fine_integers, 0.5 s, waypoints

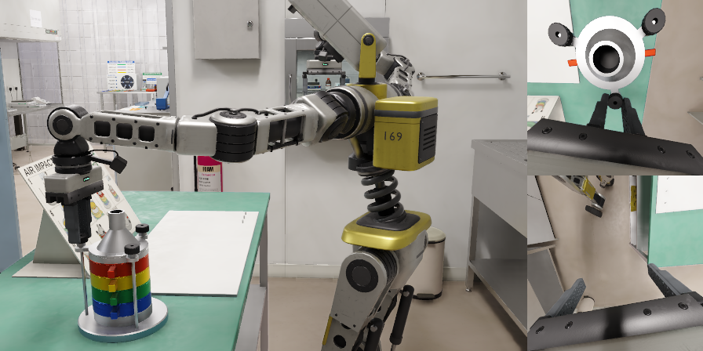R 330 -330 372, 0 0 -100, 79 61 0, 110. L 312 687 179, -1 -1 -100, -30 95 0, 24. Base. Camera -503 1298 496, 54 -82 -21, -84 -55 -1
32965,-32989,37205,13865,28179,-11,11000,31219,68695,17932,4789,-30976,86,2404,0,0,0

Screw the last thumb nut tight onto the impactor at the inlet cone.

32960,-32911,37232,13825,28181,-75,11000,31212,68619,17884,-12041,-28911,89,1428,20,0,-3
